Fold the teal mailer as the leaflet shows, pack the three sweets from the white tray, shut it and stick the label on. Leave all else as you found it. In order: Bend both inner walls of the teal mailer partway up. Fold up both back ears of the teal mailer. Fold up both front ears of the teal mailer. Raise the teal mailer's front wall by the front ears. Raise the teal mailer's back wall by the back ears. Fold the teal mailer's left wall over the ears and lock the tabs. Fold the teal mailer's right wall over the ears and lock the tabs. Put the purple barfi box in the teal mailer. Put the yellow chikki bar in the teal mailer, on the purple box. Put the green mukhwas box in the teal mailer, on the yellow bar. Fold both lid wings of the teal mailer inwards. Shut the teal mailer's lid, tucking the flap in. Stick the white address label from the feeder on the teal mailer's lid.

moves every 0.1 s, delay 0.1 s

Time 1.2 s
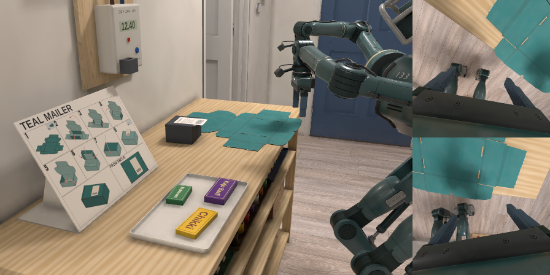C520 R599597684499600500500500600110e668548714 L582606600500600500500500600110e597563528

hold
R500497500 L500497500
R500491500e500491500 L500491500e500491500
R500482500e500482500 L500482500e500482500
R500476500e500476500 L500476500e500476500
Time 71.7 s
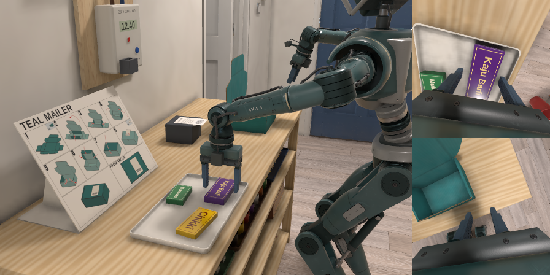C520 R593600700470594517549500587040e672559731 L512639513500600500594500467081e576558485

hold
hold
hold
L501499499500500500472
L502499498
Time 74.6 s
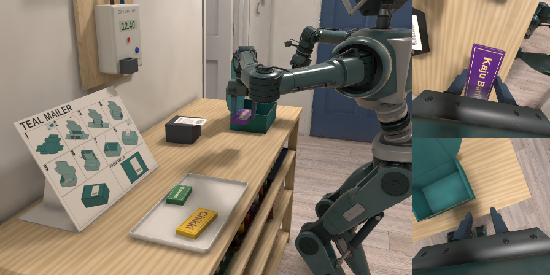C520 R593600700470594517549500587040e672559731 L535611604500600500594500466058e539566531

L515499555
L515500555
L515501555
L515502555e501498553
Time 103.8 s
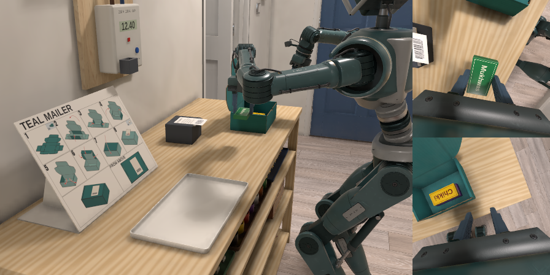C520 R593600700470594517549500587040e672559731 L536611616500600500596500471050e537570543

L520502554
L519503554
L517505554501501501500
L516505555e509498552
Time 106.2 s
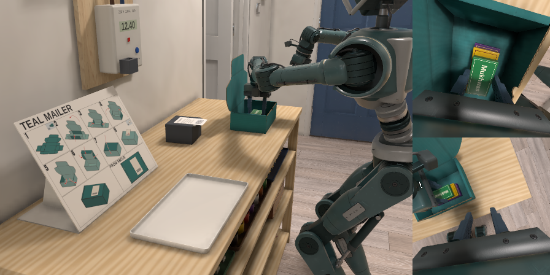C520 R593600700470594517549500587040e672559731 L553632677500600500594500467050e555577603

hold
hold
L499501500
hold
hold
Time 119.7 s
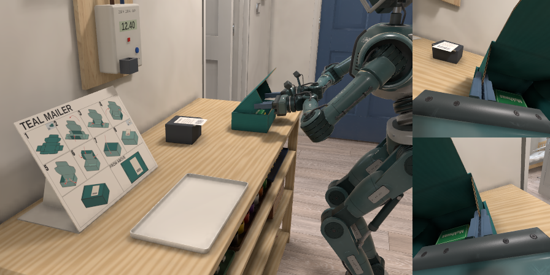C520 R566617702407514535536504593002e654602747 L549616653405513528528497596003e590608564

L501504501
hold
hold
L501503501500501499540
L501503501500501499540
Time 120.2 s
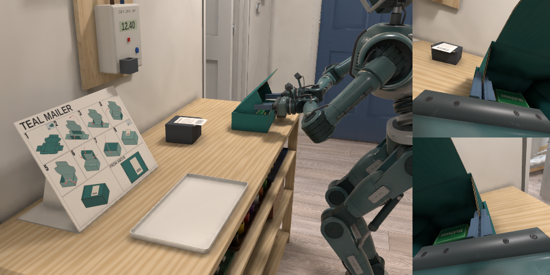C520 R567617702407512535535503594002e655603748 L549617653405511529529498596003e591608563

L501503501500501499540
L500501500499501500540
L499501500499500500540
L499500500500500500540
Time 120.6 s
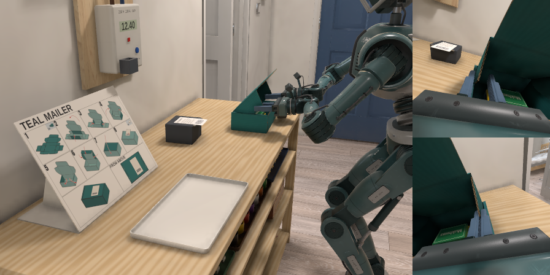C520 R566618702407513534534503594002e655602748 L549617653405512530530498595038e591608563

L499500500500500500540
L500500500500500500533
hold
hold
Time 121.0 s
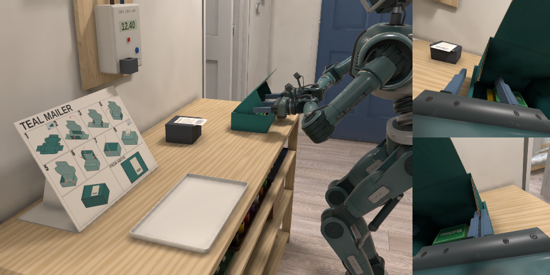C520 R566618702407513534534503594002e654602748 L549617653405512530530498595074e591608563

hold
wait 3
L502498498500501501500
L509491495501504504500
L514484491501507506500
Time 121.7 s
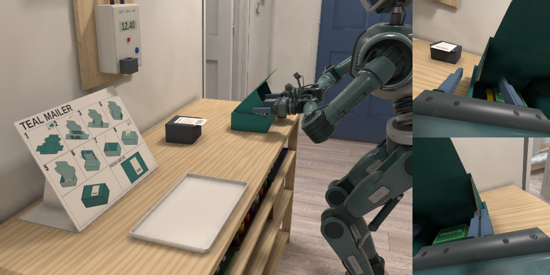C520 R566618702407513534534503594002e654602748 L550617653405512530530498595080e591608563

L516481487501509506500e500486473
L510483481500510505500e501479465
L498487473498511501500e503467453
L487490468494511497500
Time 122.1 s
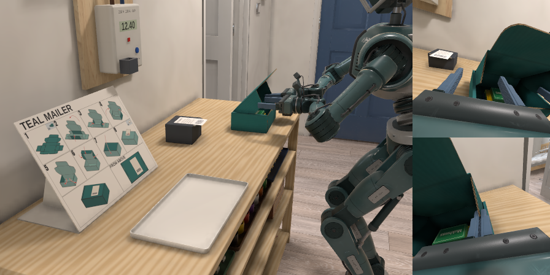C520 R566618702407513534534503594002e654602748 L555610648409504542542500591080e592603552

L481489469489509497500
L478487474483505500500
L474485480476501505500
L473481486472500507500
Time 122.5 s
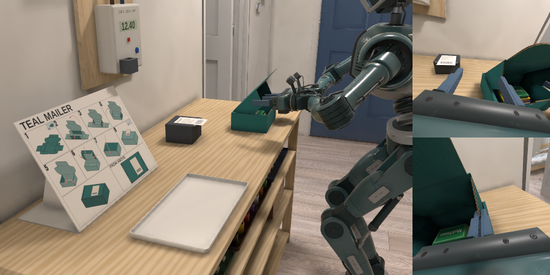C520 R566618702407513534534503594002e654602748 L548605635415514551552512584080e594586534

L475476495472503507500
L479469505474507505500
L485465518478511502500e483468511
L491462530481514500500
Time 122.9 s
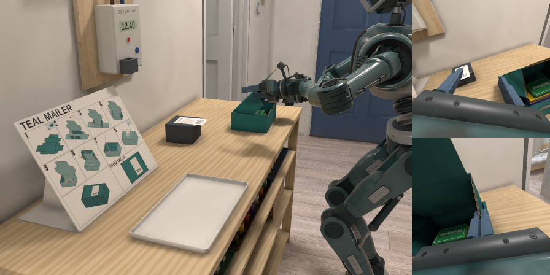C520 R566618702407513534534503594002e654602748 L538595632416525547554547570080e591575532

L499465541483514498500
L505470547483513497500
L510477551481512495500
L514483551478510494500
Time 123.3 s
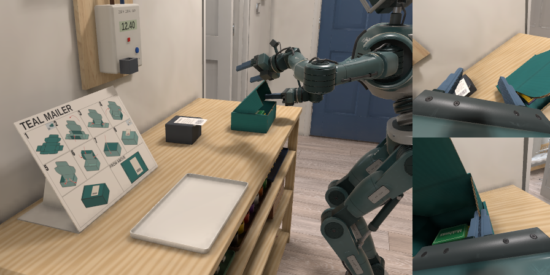C520 R566618702407513534534503594002e654602748 L537580650428543554567561541080e578559549

L519490552474508492500e479459570
L523496550471507492500e487459576
L525499546469508492500
L526502541470510491500
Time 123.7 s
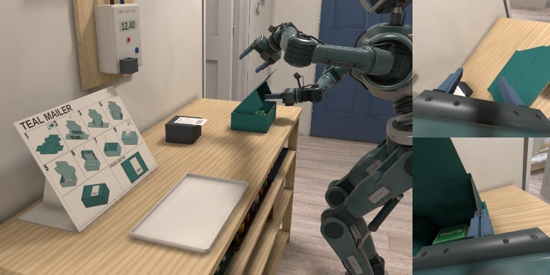C520 R566618702407513534534503594002e654602748 L545576672440569541578563508080e572543580

L526504537472511491500
L526505532475510492500
L523508522484506495500
L519510514492503498500
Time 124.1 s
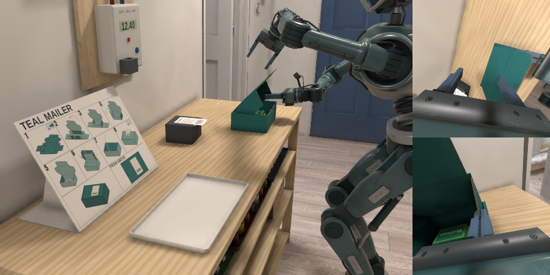C520 R566618702407513534534503594002e654602748 L554577685453586520583550477080e575538600

L517512509
L515512507
R500500500 L512511502
L509511499
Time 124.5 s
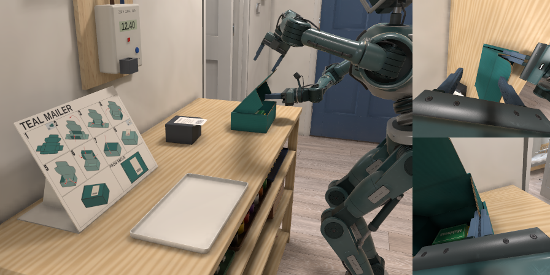C520 R566618702407513534535503594002e655602748 L562582690455588515583547471080e577539608

L508513498500500498500
L507516499499500497500
L506518499499500496500
L504519500499500495500
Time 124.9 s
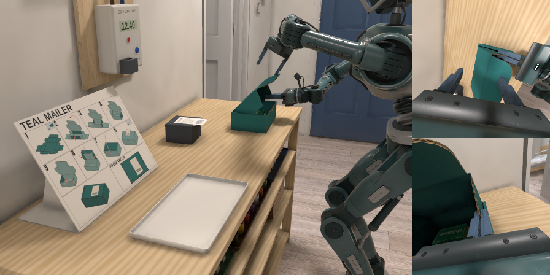C520 R566618702407512534535503594002e655603748 L564587689457589514584545471079e576542608

L502521500498500493500
L501523501497500491500e499511503
L502524500497500489500
L503524500497500489500
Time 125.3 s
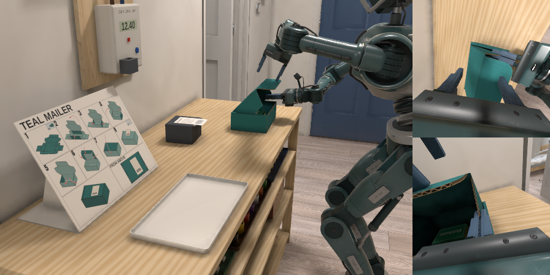C520 R566618702407512534535503594002e655603748 L565594689467594511589535470079e576546610

L500522500496500489500
L495520501496500489500
L491518502497500489500
L491515503497500491500
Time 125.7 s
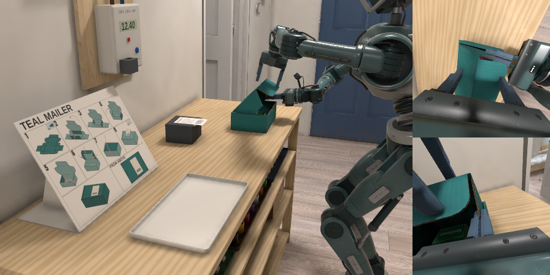C520 R566618702407513534535503594002e654603748 L564602690482598506593518468080e576552613

L494510502
hold
L498502500
hold
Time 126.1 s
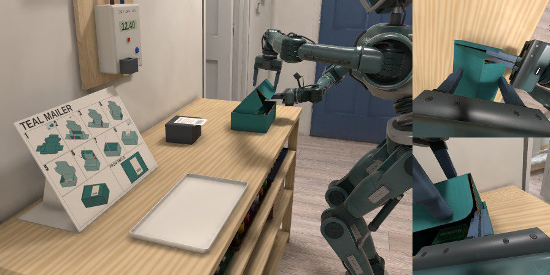C520 R566618702407513534535503594002e654603748 L563605690489599503594512467080e577553615

L498503499501500501462
L499506500501500503500
L498508500502500505500
L495505501503499507500
L495503501503500508500
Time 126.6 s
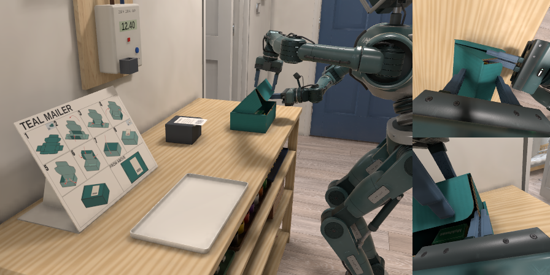C520 R566618702407513534535502594002e654602748 L562606690485599505593516468063e576554614

L496502501503500507500
L498502501502500505500
L499502501501500503500
hold
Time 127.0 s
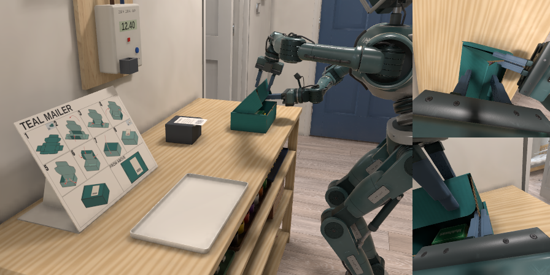C520 R566618702407513534535503594002e654603748 L560606691474596508591527469044e576553612

hold
R499499500500500501514
hold
hold
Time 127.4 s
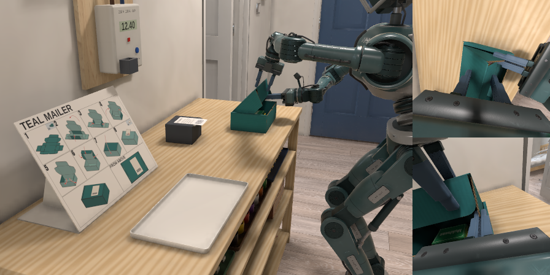C520 R566617702407512534535503594011e654603748 L560606691474596508591528469044e576553612

hold
hold
R508500498501499499500
R519498495502497500500
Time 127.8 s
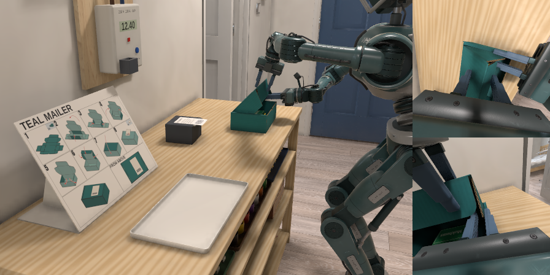C520 R566617702407512534535503594016e655603748 L560606691474596508591528469044e576553612

R525494495502492501500
R526490498503485503500e529480525
R519490506503478500500e538462535
R511493515502474495500
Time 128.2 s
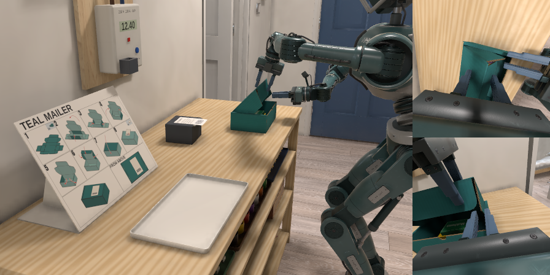C520 R576614700402509519519500598016e666595757 L560606691474596508591528469044e576553612

R506496522501473490500
R505497524502472488500
R505497525502473488500
R505498525503474487500
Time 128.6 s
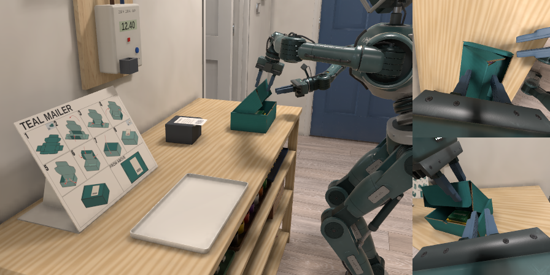C520 R579613708403520486486497599016e682578767 L560606691474596508591528469044e576553612

R504498520504481489500 L500502500
R502496512505489492500 L501503500501501501500
R501498507506494494500 L502504500
R501499507506496494500 L502505499501500501500
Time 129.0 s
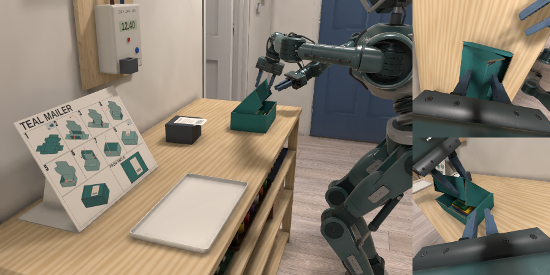C520 R581611716414536463459496591016e689564769 L560607691473596509591529469044e575553612

R501499508506496494500 L502505499501500502500
R500499508507498494500 L502506499501500502500
R499499508508500494500e488474497 L502506500501500502500
R499499507508501495500e494483498 L502506500501500502500
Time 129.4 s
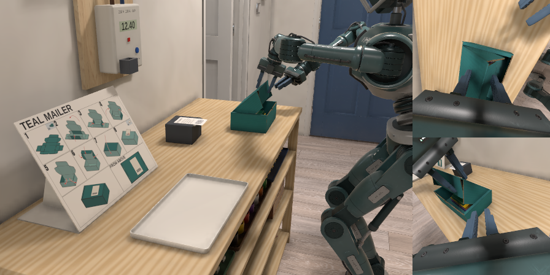C520 R581611719420547463454491588016e685549768 L561608691470595510590532470044e575553611

R499500506508501495500e495489498 L502506500501501502500
R499500505508501494500e494489498 L502506499501501502500e499499498
R499499504508501494500e494489498 L501506500501501503500
R499498507512501492500e491484497 L502508499501500504500
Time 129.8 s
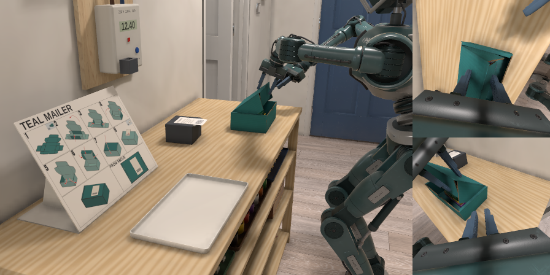C520 R581610721423557470454484587016e682545768 L562610690466593512588536470044e575553610

R499497512519503488500e485480495 L503511499502500505500
R498495515524504485500e478481493 L504513499502500506500
R499494515525504484500e474486492 L504513499502500506500
R499495512519503488500e480492495 L504512499502500505500
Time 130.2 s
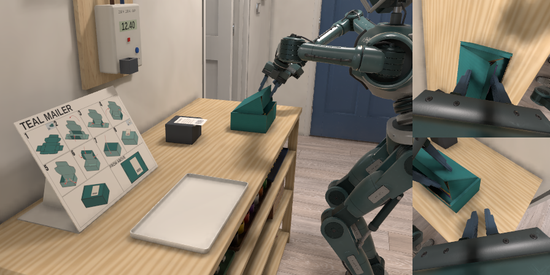C520 R580608726434575492454468583016e675538765 L564613690458590514585545471044e575554610

R499497506510501494500 L504511499502501503500
L503508499
hold
hold
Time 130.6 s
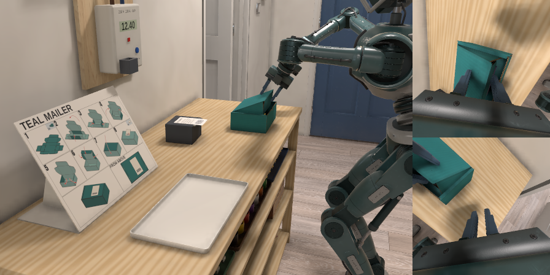C520 R580607728440580503452461579016e672536764 L565616689454587516582549472044e574555609

hold
L503503499499500497531
L506504498498500493500
L508503497496500489500
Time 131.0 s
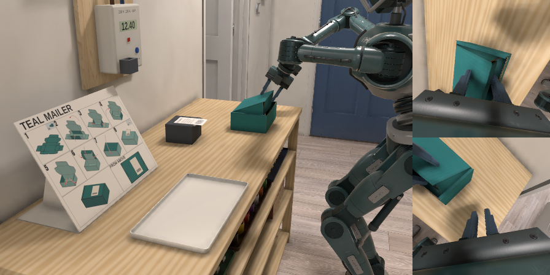C520 R580607728440580503452461579016e672536764 L567617689458589515585545471054e574555609

L506502497495500486500
L506503497494500484500
L506504497493500482500
L506506498493500482500
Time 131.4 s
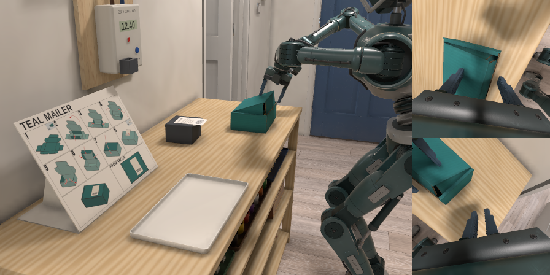C520 R580607728440580503452461579016e672536764 L569618688478597507592523468076e575558610

R500501500 L504507499494500484500
L503510499496500486500
L503511499497500489500
L506511498497500492500
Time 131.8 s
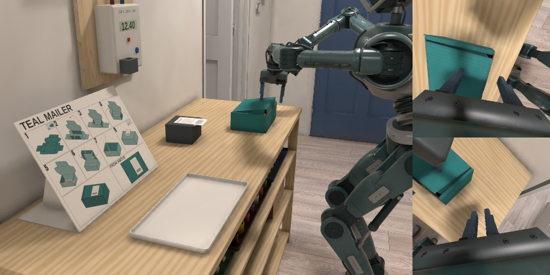C520 R580607728440580503452462579016e672537764 L571620687498600501595502468076e576562613

L508510497497500495500
L507507497
L503505498
L500503499500500499500
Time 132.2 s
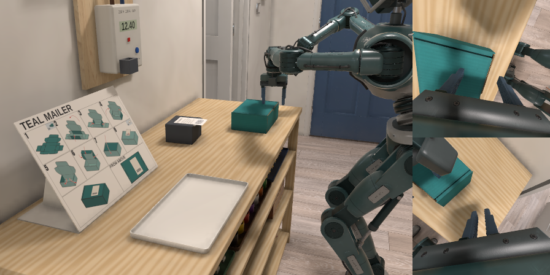C520 R580607728440580503452462579016e672537764 L573623687502600499595497468076e576564613

L500503499
hold
hold
hold
R493500496502495495484e488497496 L500489499500500500460e500491500
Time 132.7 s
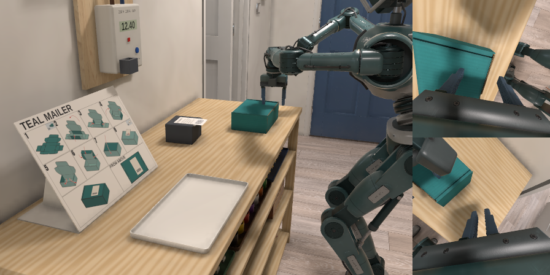C520 R580607728440580503452462579016e672537764 L573623687503600499594497467076e576564613

R486499491503491490500e475494492 L499476499500500500460e499484499
R483499487504488487500e467494489 L495467496500499501460
R483499486505487486500e466498489 L491467491500499502466
R483499487505487486500e466504489 L481476481501499504500
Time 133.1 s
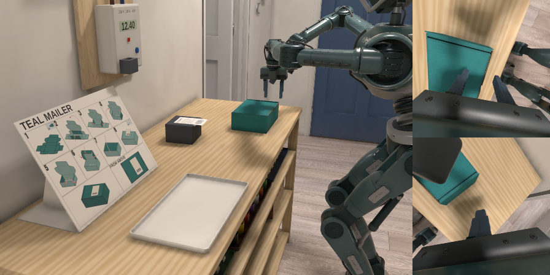C520 R574607724454589500435467568000e660535760 L571612685502600499595498468046e575557611

R483498487504487487500e467504487 L470487471502499507500
R483498487504487487500e466501483 L462496464502499508500
R483498488505487487500 L460497462503499509500
R483498488505487486500 L459498460503498510500
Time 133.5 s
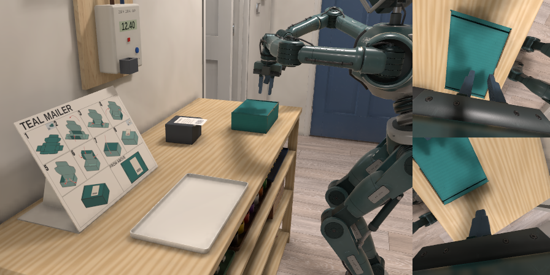C520 R567606718473596499418477552000e646535754 L557608671491600503595510470030e571554596

R483497488505487487500 L459498460503498510500
R483497488505487487500 L459498460502498510500
R484498490504488488500 L459498461502498510500e501497461
R490499493502493493500 L459498460503498510500e503496461
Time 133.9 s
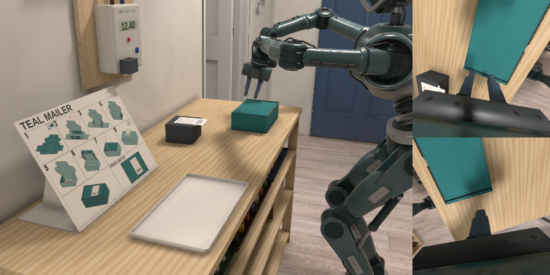C520 R561605714489599501407490536000e635536745 L543607656478597506593523473030e570554583

R497499498501498498500 L460498460503499509500
L460497460502499509500
R500500501 L460498461502498510500
L459498460503498510500
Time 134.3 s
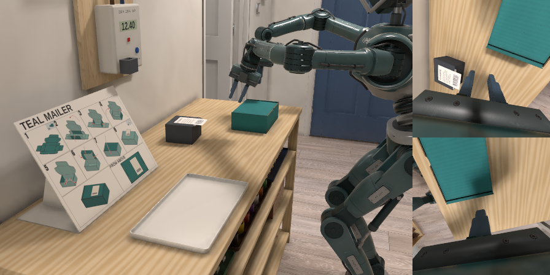C520 R559605713493600502406493533000e630537741 L524606637463593509589538476030e573554564

L461497461503498510500
L466497467502498508500
L475499475502499506500
L486499486501500504500e503498492
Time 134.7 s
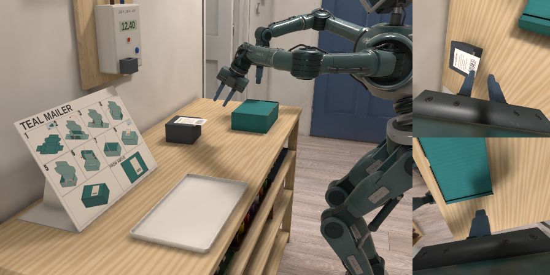C520 R559605713493600502406493533000e630537741 L510605623453587511585549480030e576556554

L495499495
hold
hold
L500501500
hold
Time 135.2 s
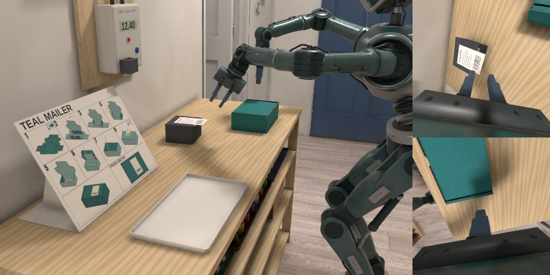C520 R559605713493600502406493533000e630537741 L509605622451586512584550480030e576556553

hold
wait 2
L497508500502499507500
L495515500504499514500
L495519500504499517500
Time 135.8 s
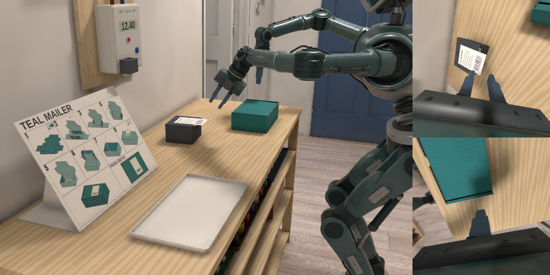C520 R559605713493600502406493533000e630537741 L508608622443581513579558482030e577558551

L495517500505500518500
L495516501505500519500
L495516500505500519500
L496515502504500518500
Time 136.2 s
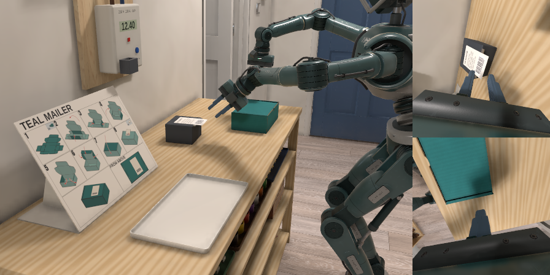C520 R559605713493600502406493533000e630537741 L506615622426565517563576486030e579563548

L495514502504500518500
L495513502505500518500
L494513502505500517500
L490510504503500514500e500517508
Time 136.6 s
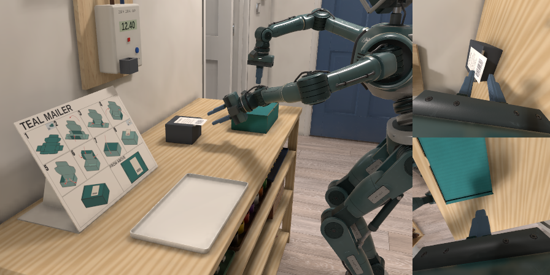C520 R559605713493600502406493533000e630537741 L503621623411540520539592492030e581575547

L485508505502500511500
L481505505502500508500
L482505505501500505500
L489502503
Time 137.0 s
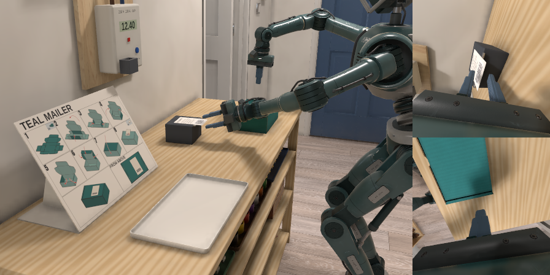C520 R559605713493600503406493533000e630537741 L496624625406528521528596494030e579580552

L496500501500500501500
hold
hold
L500500500500500500470
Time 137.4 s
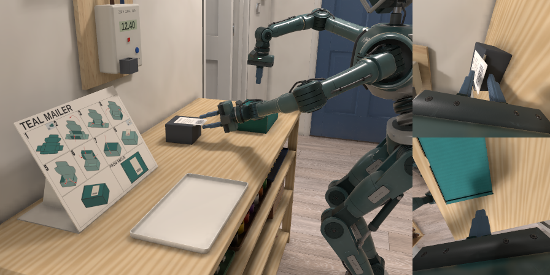C520 R559605713493600502406493533000e630537741 L495624625406527521527596494030e579581553

hold
hold
hold
hold
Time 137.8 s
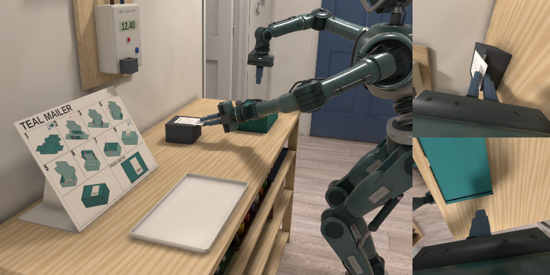C520 R559605713493600502406493533000e630537741 L495624625406527521527596494006e579581553

hold
hold
hold
L501506500
